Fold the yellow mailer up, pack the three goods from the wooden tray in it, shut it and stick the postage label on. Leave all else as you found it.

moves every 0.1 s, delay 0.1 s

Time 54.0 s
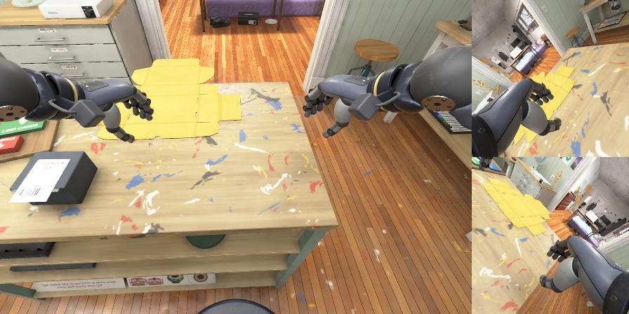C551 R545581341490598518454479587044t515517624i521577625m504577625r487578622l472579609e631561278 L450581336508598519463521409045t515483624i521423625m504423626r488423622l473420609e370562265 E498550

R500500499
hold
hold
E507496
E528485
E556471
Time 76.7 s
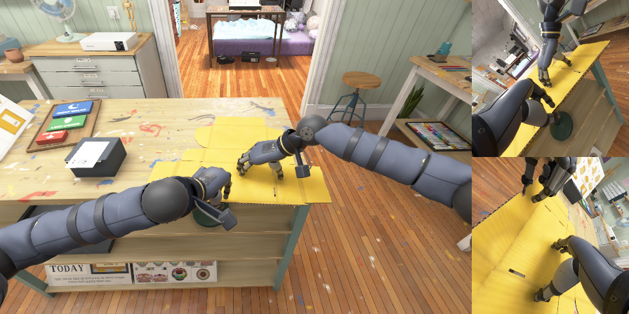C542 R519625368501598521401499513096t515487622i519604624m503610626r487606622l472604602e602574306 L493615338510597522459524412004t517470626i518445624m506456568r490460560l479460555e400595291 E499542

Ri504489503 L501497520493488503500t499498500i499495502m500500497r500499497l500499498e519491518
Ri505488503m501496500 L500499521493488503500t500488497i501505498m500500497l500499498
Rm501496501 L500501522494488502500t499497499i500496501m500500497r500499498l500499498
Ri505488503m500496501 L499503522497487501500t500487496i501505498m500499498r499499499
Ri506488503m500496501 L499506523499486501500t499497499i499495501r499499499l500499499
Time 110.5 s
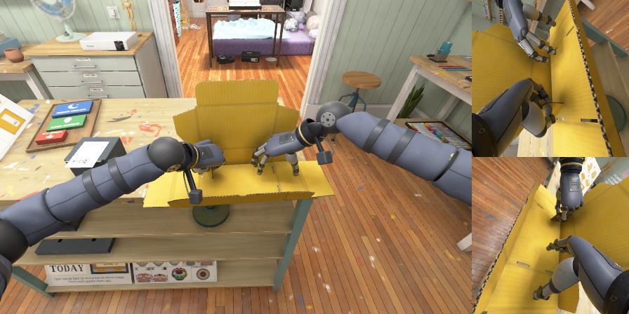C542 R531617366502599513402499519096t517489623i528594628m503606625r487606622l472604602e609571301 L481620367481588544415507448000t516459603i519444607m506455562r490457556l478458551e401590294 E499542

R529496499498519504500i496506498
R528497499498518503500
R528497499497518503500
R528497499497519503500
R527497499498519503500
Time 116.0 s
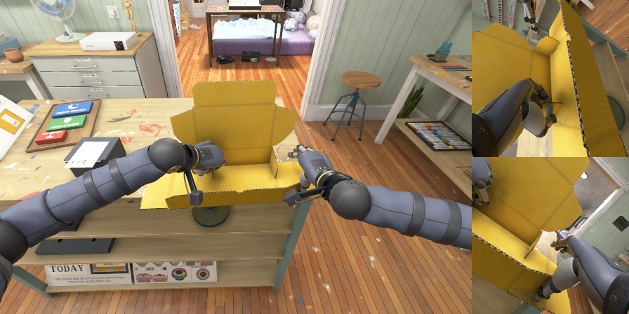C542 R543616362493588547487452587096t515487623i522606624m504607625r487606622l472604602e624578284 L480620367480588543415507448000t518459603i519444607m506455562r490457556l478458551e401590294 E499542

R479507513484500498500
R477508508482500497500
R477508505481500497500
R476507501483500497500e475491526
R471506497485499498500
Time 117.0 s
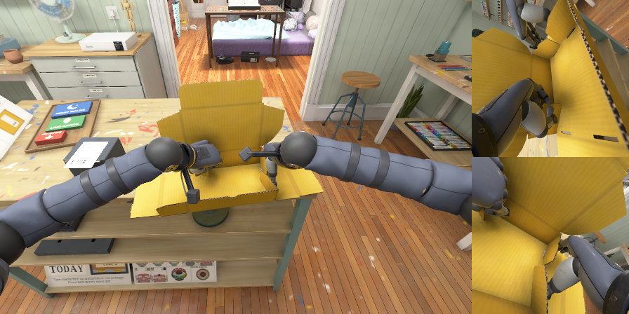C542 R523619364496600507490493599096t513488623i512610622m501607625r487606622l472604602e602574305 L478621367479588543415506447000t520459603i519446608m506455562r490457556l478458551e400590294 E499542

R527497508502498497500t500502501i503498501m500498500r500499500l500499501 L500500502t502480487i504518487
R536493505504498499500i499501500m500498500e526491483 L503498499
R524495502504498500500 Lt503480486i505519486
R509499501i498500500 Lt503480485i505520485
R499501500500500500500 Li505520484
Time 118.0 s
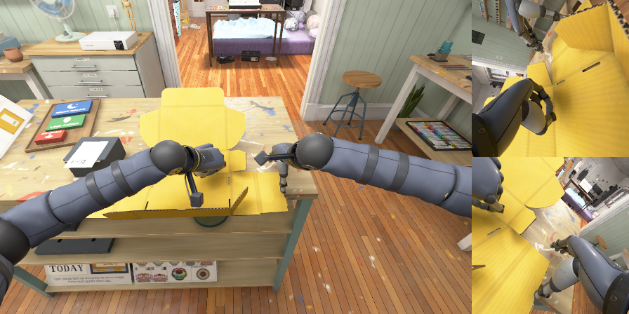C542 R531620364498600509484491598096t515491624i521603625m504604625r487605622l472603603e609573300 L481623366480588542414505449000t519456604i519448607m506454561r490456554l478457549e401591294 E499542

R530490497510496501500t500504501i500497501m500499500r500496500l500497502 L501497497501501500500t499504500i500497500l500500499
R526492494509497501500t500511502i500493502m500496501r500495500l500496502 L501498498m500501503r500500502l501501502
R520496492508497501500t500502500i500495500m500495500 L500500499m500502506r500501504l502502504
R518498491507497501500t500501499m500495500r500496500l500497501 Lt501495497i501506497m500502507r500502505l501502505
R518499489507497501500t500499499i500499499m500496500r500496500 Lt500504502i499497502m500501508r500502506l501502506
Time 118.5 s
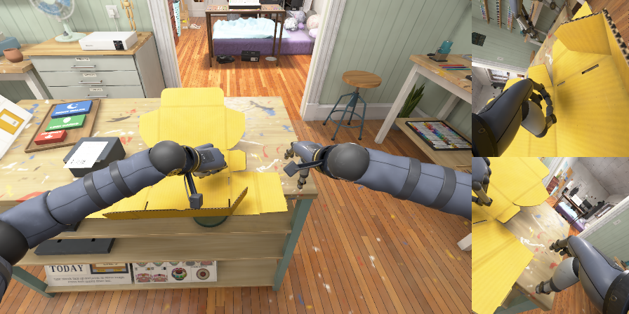C542 R544615363495597525478475594083t515500626i521597627m504600626r487598622l473598606e622572287 L481622365480588543414506449000t518460604i520445607m506455562r490457555l478458550e401591293 E499542

R519500487508497500500i500501500m500499500r500496500l500498501 Lt499501502i499500502m500501510r500502509l501502508
R519501486508497500500t500515501i500492501m500495500r500496500l500498501 Li499501502
R518500486508497500500t500504500i500496500r500496500l500496502 Lt500499501
R518500486507497500500t500502500m500495500r500496500l500496502 Lt500498501l500500501
R518500486507497500500t500499499i500499499m500495500r500496500l500496502 Lt501492495i501508494m500500498r500500499l500500499
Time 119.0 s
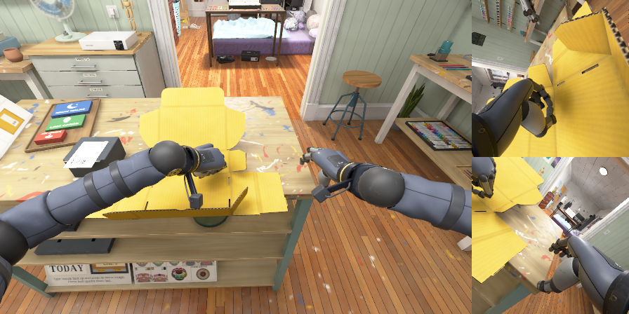C542 R554615357493592538473461588070t515507625i521591626m504594625r487592621l473594607e631571273 L481622365480588543414506449000t517460606i520447609m506457574r490459566l479461559e401591293 E499542

R519500486508498500500i500497500m500495500r500496500l500496501 Lt503483488i503516487m500500497r500500497l500500497
R518501486508498500500t500502500i500496500m500495500 Lt504479483i505520483m500500497
R512501490505498500500t500507500i500496500m500498500 Lt503484488i504515488m500500497r500500497l501499497
R505501496t500501500i500500499l499503499 Lt502488492i503511492m500500497r500500497l501499498
R501500500i500499500l499505499 Lt502493495i502507495m500500497l501499498
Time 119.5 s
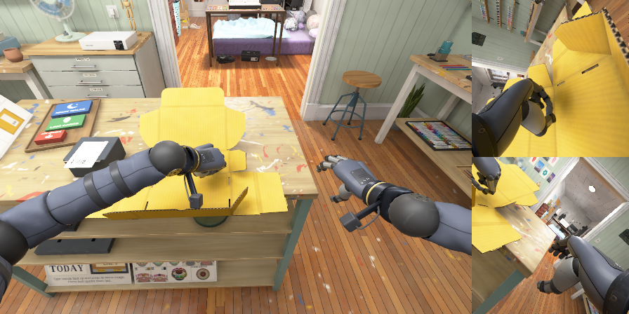C542 R563615350491586550470450581065t515508625i521588626m504587625r487587621l473586610e637568259 L481622365480588543414506449000t517458605i519449607m506457571r490460563l479461557e401591293 E499542

Rm500499500 Lt501498498i501502498m500500497r500500497l500500498
Rl500502499 Lt500503500i500498500m500500497l500500498
Lm500500497r500499497l500500498
Lm500499498l500499499
L500499498t501495497i501505497m500499500r500499500l500500501
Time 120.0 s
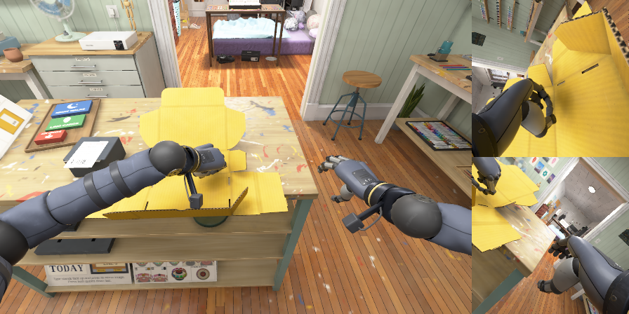C542 R563615350491586549469450581064t515508624i521587625m504587626r487587621l473589609e638568258 L481622365480588543414506449000t517460604i519447607m507456566r490459559l479460553e401591293 E499542

R500499499 L500497497t502485491i503513491m500500501l500500501
R500499499 L500497497t504479485i505519485m499500500r499499500l500499500
Lt503483488i504515488m500500497r499499498l500499498
Lt503488492i504512492
Lt502492495i503508495m500500497r500499498l500499498
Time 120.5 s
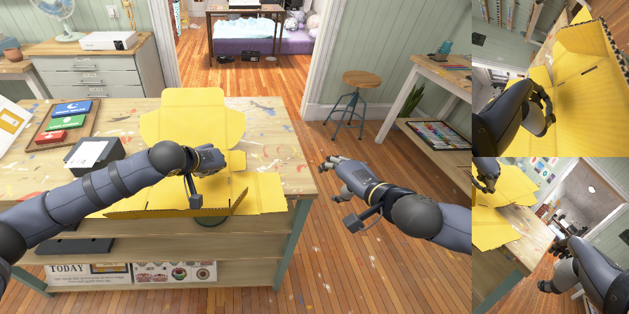C542 R563615350491586549470450581064t515507624i521587625m504587626r487587621l473589609e638568258 L481621364480588543414506449000t517458604i519448606m506456565r490458558l478459553e401591293 E499542

R500499500 Lt501497498i502503498m500499497r500499498l500499498
R500484500 L499494502t501502500i501499500r500499498
R499462500 L499484504t500504501i500497501m500499499
R496456498 L499477504499500500500m500500503r500500501l501501501
R491465495499501500500t500501500i500499500m500498500r500498500l500499500 L499475501i500498501m500501505l501502502
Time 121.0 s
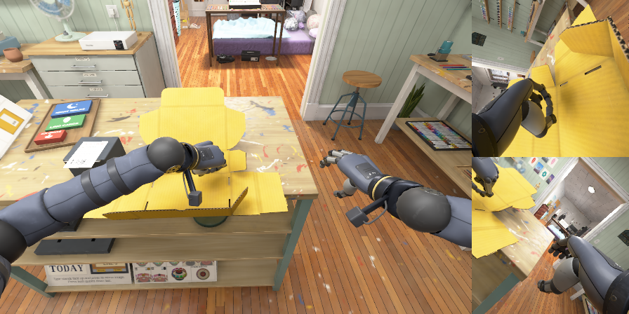C542 R563607350491586550470450581064t515507624i521587625m504587626r487587621l473589609e638565257 L481618365480588543414506449000t518460604i520447606m506455561r490457555l478457550e401589294 E499542

R480478493498502500500t500504500m500499500e496498516 L498476501498501500500i500499501m500501505r500501504l501502502
R468488489496503500500t500501500r500499500l500498500e492503529 L496478501497503499500t500502501i499497501m500501506r500501504l501502503
R458494485495504500500t500504500i500498500m500499500r500498500l500498500e485507542 L492482503496504498500t500510503i498489501m500501508r500502507l500501504
R451498483495505500500t500512499i500493500m500496499r500496500l500496500 L490485503494506498500t500507502i499494501m500501507r500501504
R448499482494505501500t500503500i500496500m500496500 L488486503492507497500t500509501i499490500m500500505
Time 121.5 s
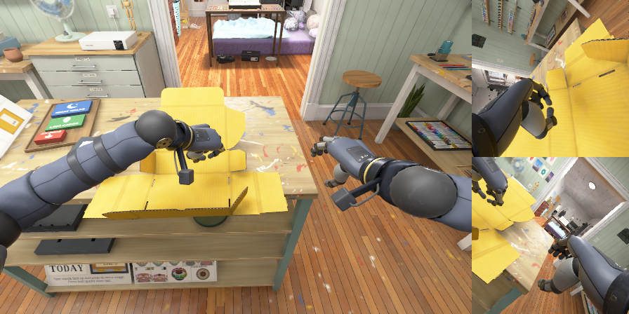C542 R550596345492589545473454585061t515510624i521585625m504585626r487585621l473586609e634565268 L479606366483590540412504452001t517465606i519441608m506457570r490459560l479460554e400583296 E499542

R448499481494506501500t500509500i500495500m500496500r500496500l500497500 L487489504491508497500t500503500i499497500r500500502l500500502
R449499481494506500500t500498500i500499500m500499500r500499500 L487490505491509496500t500507500i499493499
R449500481494505500500t500502500i500498500m500499500r500496500l500497500e440508557 L486491505490510496500t500502500i499498500r500500502
R449500482494505500500t500498500m500499500r500499500l500499500e434503551 L485491505490510496500t499506500i499494500r500500502l501500502
R449499482494506500500t500503500i500498500r500495500l500496500e430501545 L486492504490510496500t500501500i500499500
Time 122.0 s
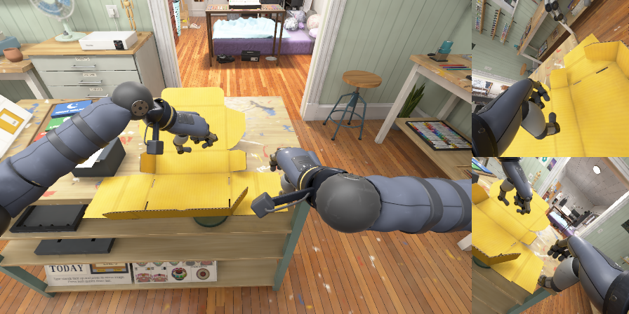C542 R523596334495593536483464592048t515517624i521580626m504581625r487581622l473582609e610572300 L473600367494596526406504466016t517475607i517431608m506457574r490459564l478460557e398578296 E499542

R449499481494506500500t500499500i500499500r500499500l500499500e427494537 L486493504489510496500t499505500i499495500r500501501
R449499481494505500500t500504500i500497500m500499500r500495500l500495500e430478529 L486492504489510496500t500501500i500499500l500500501
R451503484495504500500t501516497i500491499m500495499e437467521 L486492505490510496500t499506500i499494500
R455508489496503500500t500504500i500495500m500495500r500495500l500495500e446466513 L487493504490510496500
R462513496497502500500i500496500m500495500e459473507 L491494503493508497500
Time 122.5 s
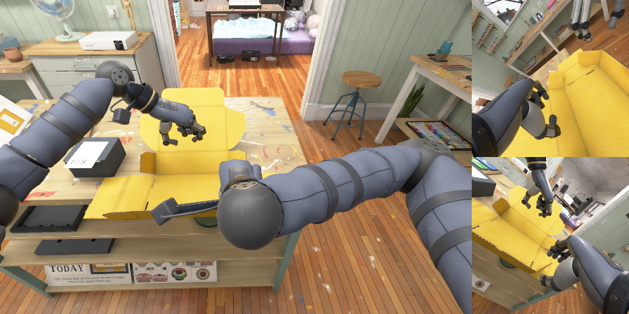C542 R496596324498596527492473596039t516522624i521575625m504578625r487575622l473577609e573565318 L466596369505600508402507484023t516479607i516426608m506457574r490460566l479461559e402575300 E499542

R469517502m500496500e467478502
R481515503t499500500m500501500e482486501
Rt500499500m500500501e494493500
Rt500502500i500498500m500499500
Rt501507499i500496499m500497499
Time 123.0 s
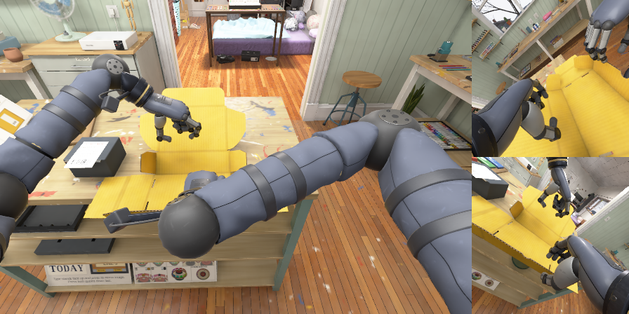C542 R482603323499597524494476597035t515523624i521571625m504575625r488572622l473574609e558555319 L463595369509600501401509490028t516483607i516423608m506457574r490460566l478461559e404573302 E499542

R500500500t500500501i500499500m500498500r500498500l500498500
R499505501t500501500i500499500m500499500
R498511503t499498501i500501501m500500501r500499500l500499500
R498515505t500502500r500497500l500497500
R499516506500501500500t501511497i500495499m500497499r500496500l500496500
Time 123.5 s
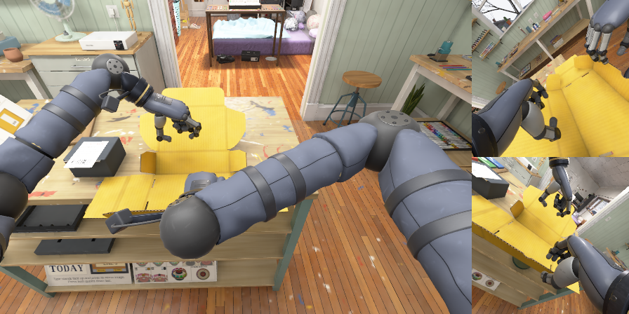C542 R482605324498597524494476597030t515525624i521569625m504572625r488570622l473572609e558556319 L463595369508600501401509490028t516483607i516423608m506457574r490460566l478461559e404573302 E499542

R499515505t500503500i500496500m500495500r500496500
R499515505i500497500m500495500
R499511504m500496500
Rm500498500
hold
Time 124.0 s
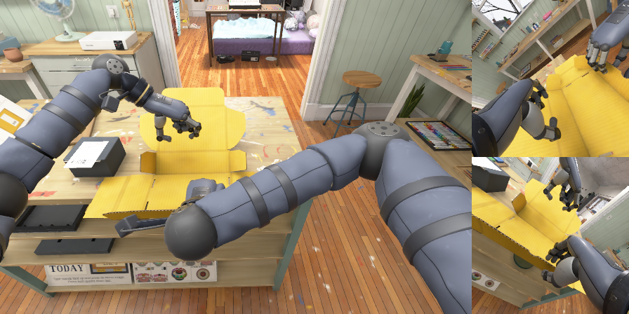C542 R481613326499597524495476597022t515529624i521565625m504567625r488566622l473568609e558561319 L463595369508600501401508490028t516483607i516423608m506457574r490460566l478461559e404573302 E499542

Rt500502500i500498500m500499500r500499500l500499500
Rt500504499r500498500l500497500
Rt500501500
Rt500505500i500495500m500495500r500495500l500495500
Rt500503500i500495500r500495500l500495500
Rt500504500i500494500m500495500r500495500l500495500
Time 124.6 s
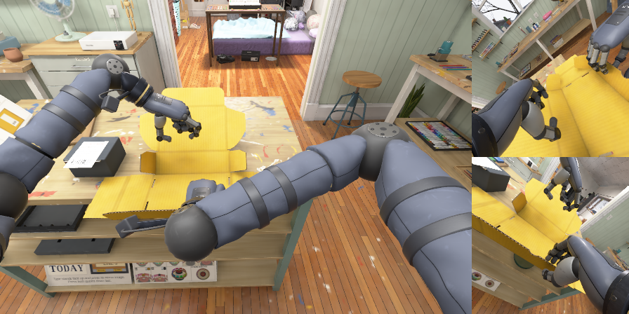C542 R481613326499597524495476597017t515531624i521563626m504564625r488563622l473565609e558561319 L463595369508600501401508490028t516483607i516423608m506457574r490460566l478461559e404573302 E499542

Rt500504500i500494500m500495500r500495500l500495500
Ri500494500m500495500r500495500l500495500
Rt500504500i500494500m500495500r500495500l500495500
Rt499504500i500495500m500495500r500495500l500495500
Rt499501500i500498499m500495500r500496500l500496500
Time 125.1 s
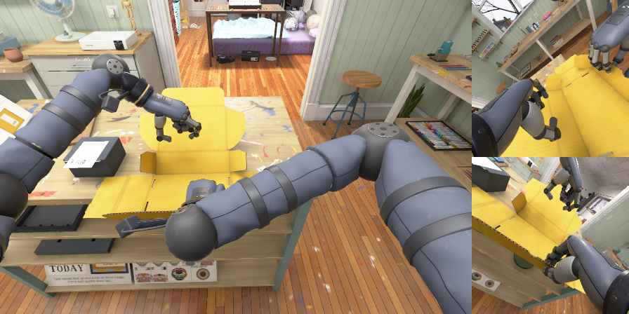C542 R481613326499597524495476597003t516537624i521554626m504556625r488555622l472557609e558561319 L463595369508600501401508490028t516483607i516423608m506457574r490460566l478461559e404573302 E499542

Rt501512496i499491497m500498499r500494500l500494500
Rt504529486i499484492m500495496
Rt506543474i498478488m500492494r501493497
Rt507543473i498477487m501492495r502492496
Rt506542474i497475487m501491496l501498499
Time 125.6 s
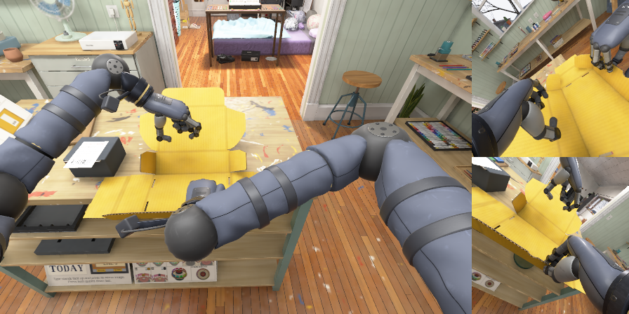C542 R481613326499597524495476597000t515539624i522551626m504552624r487551623l472550609e558561319 L463595369508600501401508490028t516483607i516423608m506457574r490460566l478461559e404573302 E499542

hold
hold
hold
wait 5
R509500500
R518500500
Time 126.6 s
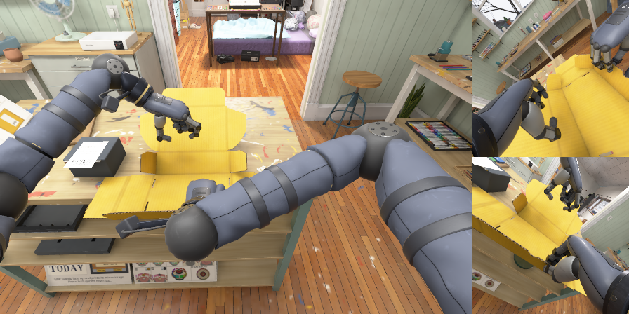C542 R481613326499597524494476597000t515539624i521551626m505551624r488551622l472549609e558561319 L463595369508600501401509490028t516483607i516423608m506457574r490460566l478461559e404573302 E499542

R523500501e522497499
R524500502e523496498
R525500504e526496497
R526501505e529495496
R527501507i497473486m500493497
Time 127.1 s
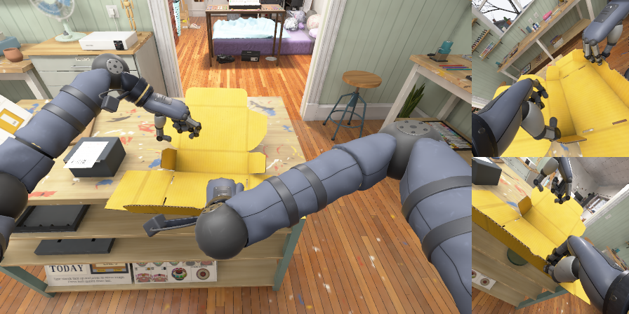C542 R492613327499597524494476597000t516540624i521552626m505551624r488549622l473548608e569559318 L463595369509600501401509490028t516483607i516423608m506457574r490460566l478461559e404573302 E499542

R529500509
R529500510
R529501509500501500500
R529501509e531497488
R526501509e529496488
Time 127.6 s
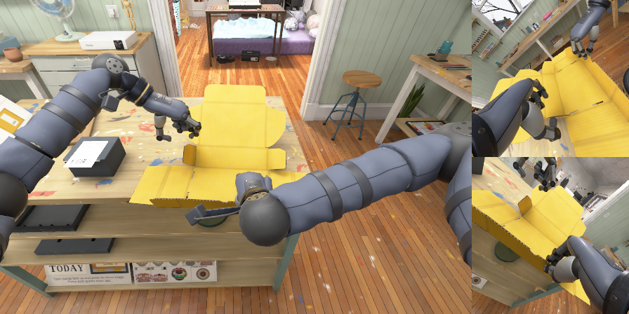C542 R507612332499597525495475597000t516540624i521552626m504551624r488549622l473548608e587557314 L463595369508600501401509490028t516483607i516423608m506457574r490460566l478461559e404573302 E499542

R516500505e518498492
R506501502e506498497
Re501498500
hold
hold
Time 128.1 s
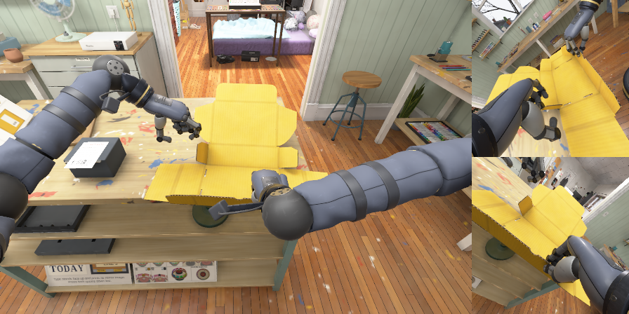C542 R515613335499597525495475597000t516540624i521552626m504551624r488549622l473548608e595556311 L463595369508600501401508490028t516483607i516423608m506457574r490460566l478461559e404573302 E499542

hold
R500501502500495500500
R500501504500490500500
R501500503499492500500
Rt504540475i497472484
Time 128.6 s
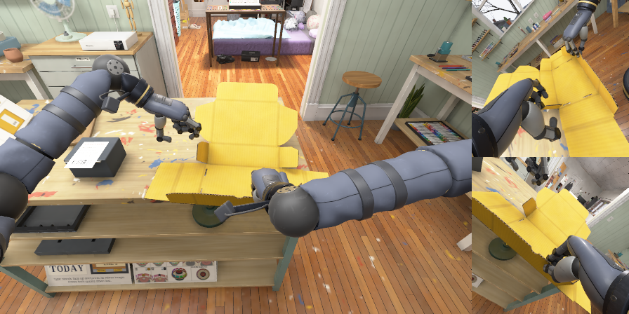C542 R515613336497597524487475596000t517541624i521553626m504550624r488547621l473548608e598556310 L463595369508600501401509490028t516483607i516423608m506457574r490460566l478461559e404573302 E499542

R499501501500499501500
hold
hold
hold
L491509515500493498500
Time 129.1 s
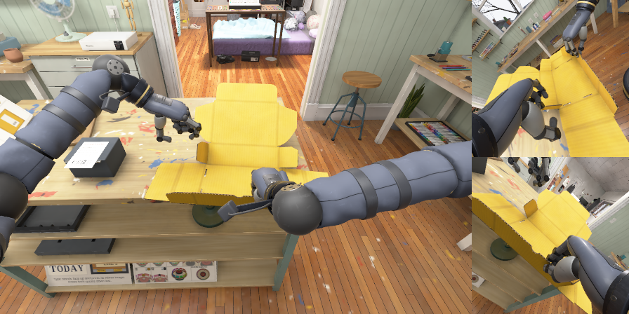C542 R515613336496597524485475596000t517541623i521553626m504550624r488547621l473548608e599556309 L463595369508600501401508490028t516483607i516423608m506457574r490460566l478461559e404573302 E499542

L483518529501487495500
L480523534501484493500
L481523533502484494500
L485524526502488495500
L490526518502492497500
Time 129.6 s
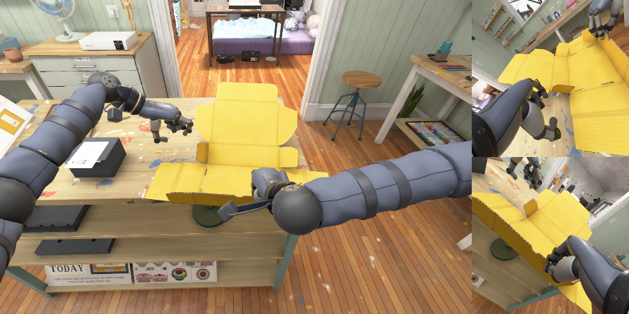C542 R515613336496597524485475596000t517541623i521553626m504550624r488547621l473548608e599556309 L455605384517598506407518468028t516483607i516423608m506457574r490460566l478461559e405577302 E499542

L495530510501495498500
L498534504
L500533500
L500529500
L500524499e500508498
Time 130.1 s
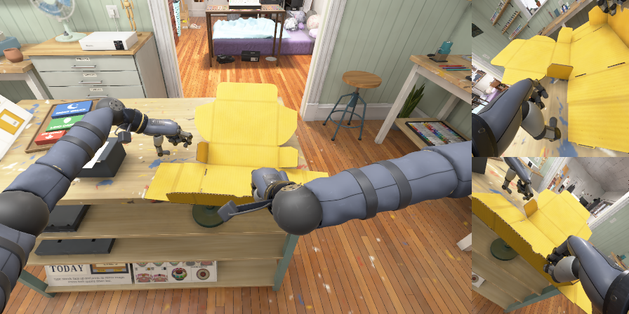C542 R515613336496597524485475596000t517541623i521553626m504550624r488547621l473548608e599556309 L453621387519598507410521463028t516483607i516423608m506457574r490460566l478461559e408584301 E499542

Rt503539476i497470484m501495497r500496498 L500518499
L499510499
L499503498
L498501493500499500500
L496501488500498500500
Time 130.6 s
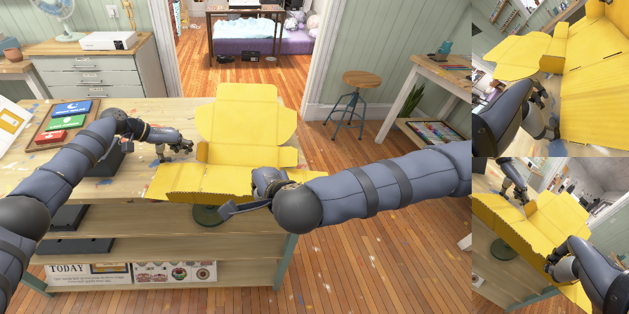C542 R514612336496597524485475596000t517541623i521553626m505551624r487547621l473548608e599555309 L453627386519598508410520463028t515483607i516423608m506457574r490460566l478461559e408586300 E499542

L493501485500496500500t501501500
L491501485500494500500t502501500
L490501486500494500500
Rt503539476r502494497 L491501488500494499500
L495501492
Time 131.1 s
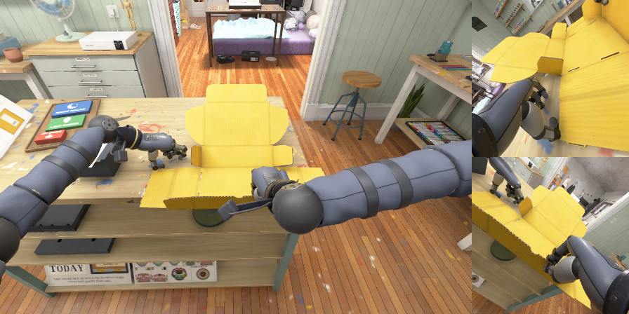C542 R514612336496597524485475596000t516540623i521552626m505551624r487549622l473548609e599555309 L449627379517598510413520455028t515483607i516423608m506457574r490460566l478461559e398589292 E499542

L498499497t502501500
L500490503
L502478505
Rm500495498r501493496l502498499 L508467501
L513461496t499500500
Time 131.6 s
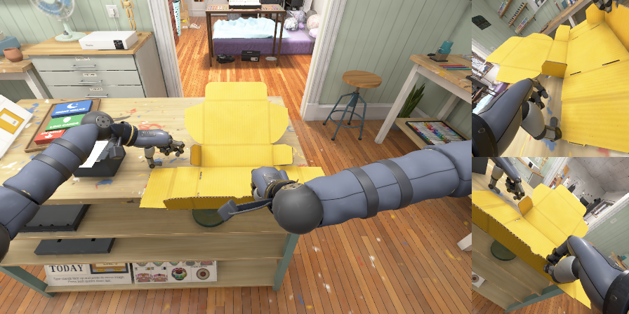C542 R514613336496597524485475596000t516541623i521552626m505551624r488549622l473549609e600555308 L449621378518598510414521453029t517484607i516423608m506457574r490460566l478461559e395588290 E499542

L515459494e496482505
L515462494
L510476496
hold
hold
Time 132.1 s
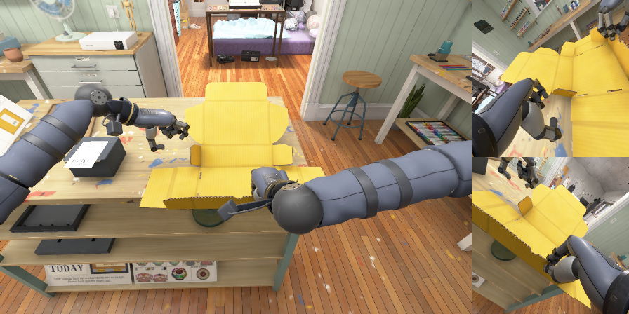C542 R514613336496597524485475596000t516541623i521552626m505552625r488549621l474548608e599555309 L455604376518598510414521453029t516484607i516423608m506457574r490460566l478461559e394581292 E499542

hold
hold
hold
hold
L501500501
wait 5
Rt502539477
Rt501530485i497477489m500496499r501495498l500499500
Rt500511496i499492497m500499499r500498499l500499500
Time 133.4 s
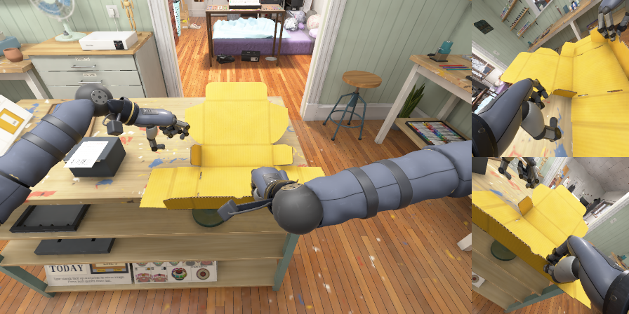C542 R514613336496597524485475596000t516541623i521552626m505552625r488549621l474548608e599555309 L455604376518598510414521453029t516484607i516423608m506457574r490460566l478461559e394581293 E499542

Rt500499500i500501500m500501500r500501500l500501500
Rt500498500i500502500m500502500r500502500l500502500
Rt500498500i500503500m500504500r500504500l499505501
Rt500497500i500504500m500505500r500505500l500505500
Rt499494500i499509499m500506500r500509500l499512501
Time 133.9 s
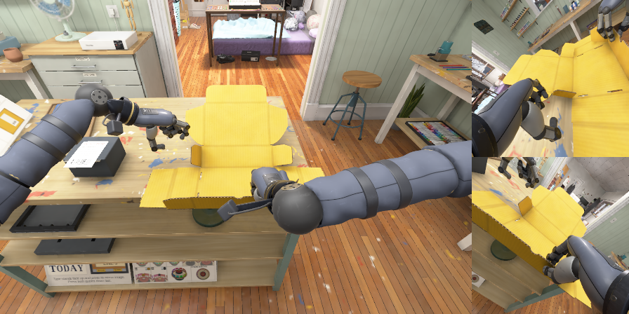C542 R514613336496597524485476596003t516537624i522555626m505555625r488552621l473551609e599556308 L455604376518598510414521453029t516484607i516423608m506457574r490460566l478461559e394581292 E499542

Ri500506499m499505500r500508500l500510500
Rl500507500
Rt499500500m499502501l500504500
Rt499499500i500502500m500503501r500503500l500504500
hold
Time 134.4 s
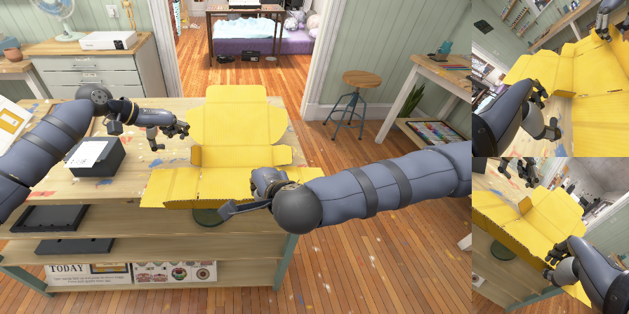C542 R514613336496597524485476596015t515532624i521562625m504561625r488561621l473563609e599556308 L455604376518598510414521453029t516484607i516423608m506457574r490460566l478461559e394581292 E499542

R500498499t500496500i500504500m500505500r500505500l500505500
R500491498
R500483497t500496500i500503500m500504500r500504500l500504500
R501481497500499499500t500496500i500503500m500503500r500504500l500504500
R501483498500497499500t500496500i500504500m500504500r500504500l500504500
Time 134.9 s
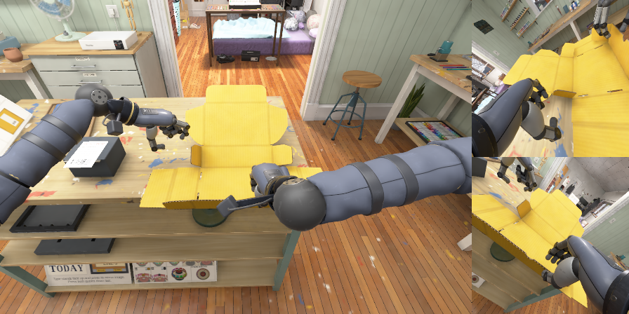C542 R514608335496597524485475596024t515527624i521566625m504567625r488567621l473569609e600554308 L455604376518598510414521453029t516484607i516423608m506457574r490460566l478461559e394581292 E499542

R501487502499495498500t500496500i500505500m500504500r500504500l500504500
R501490505499492498500t500496500m500504500r500503500l500503500e509488493 L500500500
R502493507500491498500t500495500i500504500m500504500r500504500l500504500
R502495507500490498500i500503500m500504500r500504500l500504500
R502497508500489497500t500495500i500505500m500505500r500505500l500505500
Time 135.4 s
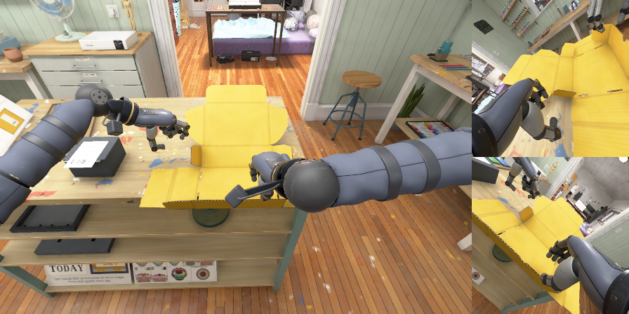C542 R515602337497597523473477593037t515521624i521573625m504573625r488573621l473575609e604548305 L455604376518598510414521453029t516484607i516423608m506457574r490460566l478461559e394581292 E499542

R502498509500488497500
R502499510499488497500t500495500i500505500m500504500r500505500l500505500
R502498510499488497500m500503500r500503500
R503498510500488497500t501495500i500505500m500505500r500505500l500505500
R503499510500488497500m500503500r500503500l500503500
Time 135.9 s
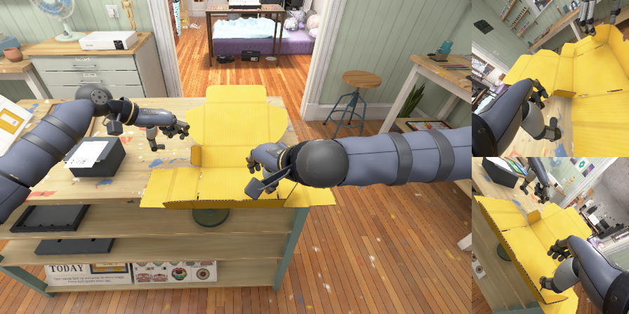C542 R516601342497598521451480585049t514515624i521579625m504579625r488580621l473582609e609547301 L455604376518598510414521453029t516484607i516423608m506457574r490460566l478461559e394581292 E499542

R502499509500489497500t500494500i500505500m500505500r500505500l500504500e505493495
R502499510500489497500t500497500m500503500r500503500
R502499510499488497500t500495500i499505500m500505500r500505500l500505500
R502499509499488497500i499503500m500503500r500503500l500503500
R502498509500488497500t500494500i500505500m500506500r500506500l500504499
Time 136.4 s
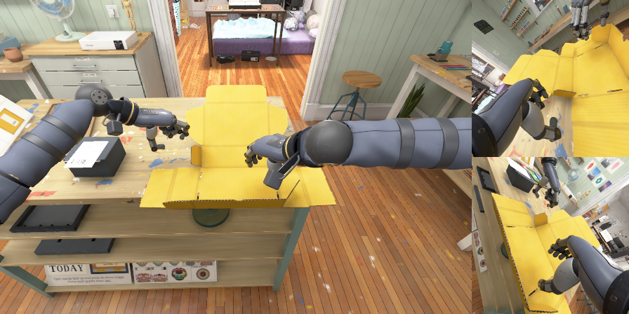C542 R517601347499598520433484572062t515508624i521586625m504586625r488586622l473589609e611544299 L455604376518598510414521453029t516484607i516423608m506457574r490460566l478461559e394581292 E499542

R503499510500488497500t500497500i500502500m500503500r500503500
R503499510499488497500t500494500i500505500m500506500r500506500l500504498
R502498510499488497500t500497500i500503500m500503500r500503500l500503499
R502498510500488497500t500494500i500506500m500506500r500505500l499506498
R502499510500488497500t500497500i500503500m500503500l499505498
